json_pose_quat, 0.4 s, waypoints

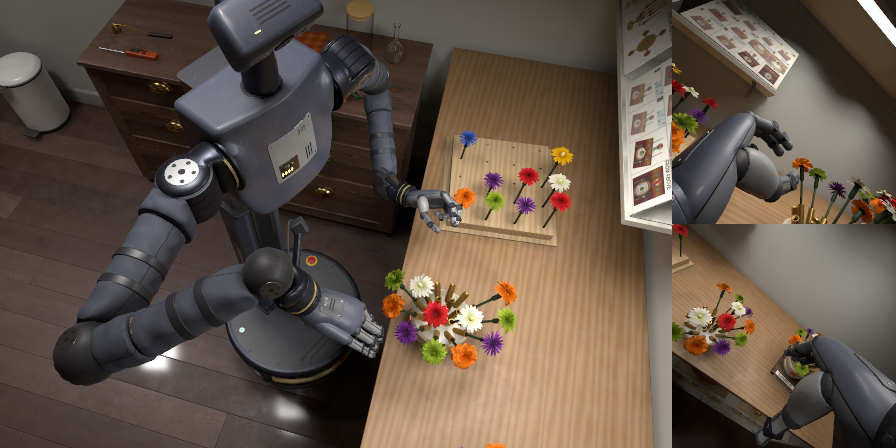R 442 -220 1240, 0 -1 -100, 87 49 0, 96, tips 15 -12 123, 21 106 124, 4 106 125, -13 107 122, -28 104 102. L 403 220 1005, 83 -56 1, -51 -75 -42, 28, tips 15 -25 124, 24 -68 125, 6 -68 125, -10 -40 66, -21 -39 60. Base. Camera 650 -461 2076, -36 40 -84, 75 66 -1
{"right": {"position": [0.442, -0.220, 1.240], "rotation": [0.002, 0.503, 0.864, -0.003], "gripper": 0.096, "thumb": [0.015, -0.012, 0.123], "index": [0.021, 0.106, 0.124], "middle": [0.004, 0.106, 0.125], "ring": [-0.013, 0.107, 0.122], "little": [-0.028, 0.104, 0.102]}, "left": {"position": [0.403, 0.220, 1.005], "rotation": [0.058, 0.611, -0.349, 0.708], "gripper": 0.028, "thumb": [0.015, -0.025, 0.124], "index": [0.024, -0.068, 0.125], "middle": [0.006, -0.068, 0.125], "ring": [-0.010, -0.040, 0.066], "little": [-0.021, -0.039, 0.060]}, "base": [0.000, 0.000, 0.000]}

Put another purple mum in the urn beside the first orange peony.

{"left": {"position": [0.381, 0.353, 1.019], "rotation": [-0.028, 0.695, -0.134, 0.706], "ring": [-0.010, -0.041, 0.065]}}
